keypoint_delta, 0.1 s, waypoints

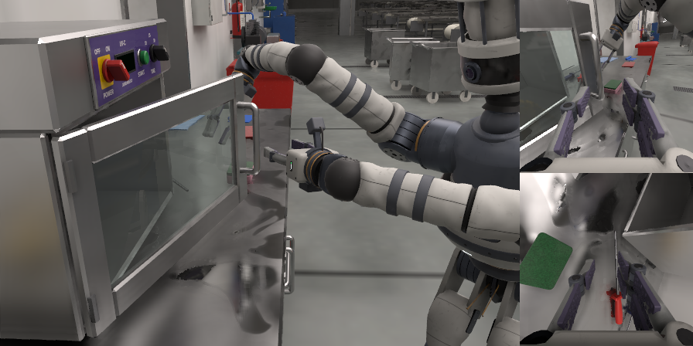R -120 331 1193, -42 79 -45, -74 -58 -34, 34. L 41 291 902, -38 9 92, 92 8 38, 50. Camera 465, -1 35 94, 100 2 0

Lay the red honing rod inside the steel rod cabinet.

R474517530489483476484494516 L468515576466476495475487477
